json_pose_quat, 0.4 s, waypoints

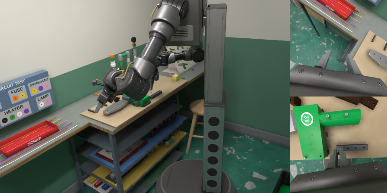R 326 -213 92, 21 -5 -98, -24 -97 0, 8. L 480 289 186, 57 0 -82, 0 -100 0, 50. Base. Camera -134 1411 797, 27 -87 -41, -96 -26 -8
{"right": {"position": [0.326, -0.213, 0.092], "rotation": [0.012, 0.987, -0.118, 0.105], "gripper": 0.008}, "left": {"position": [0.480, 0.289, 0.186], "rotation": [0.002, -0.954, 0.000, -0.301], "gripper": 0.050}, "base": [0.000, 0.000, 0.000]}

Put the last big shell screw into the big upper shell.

{"right": {"position": [0.336, -0.150, 0.114], "rotation": [0.015, 0.987, -0.118, 0.105], "gripper": 0.000}, "left": {"position": [0.479, 0.289, 0.186], "rotation": [0.001, -0.954, 0.005, -0.301]}}
